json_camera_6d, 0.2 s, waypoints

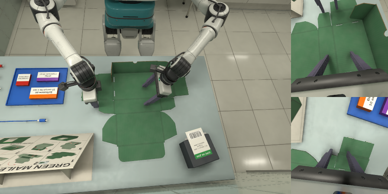R -238 9 805, -11 36 93, -18 -93 33, 60. L 3 -14 845, -51 39 77, -8 -91 40, 89. Base. Camera 781, 9 -41 -91
{"right": {"position": [-0.238, 0.009, 0.805], "rotation": [-0.977, 0.132, -0.164, -0.181, -0.925, 0.333], "gripper": 0.060}, "left": {"position": [0.003, -0.014, 0.845], "rotation": [-0.858, -0.142, -0.493, -0.080, -0.912, 0.403], "gripper": 0.089}, "base": [0.000, 0.000, 0.000]}

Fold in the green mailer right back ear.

{"right": {"position": [-0.220, 0.001, 0.790], "rotation": [-0.981, 0.120, -0.150, -0.165, -0.928, 0.334], "gripper": 0.060}, "left": {"position": [0.001, -0.012, 0.858], "rotation": [-0.863, -0.144, -0.485, -0.072, -0.914, 0.400], "gripper": 0.090}, "base": [0.000, 0.000, 0.000]}
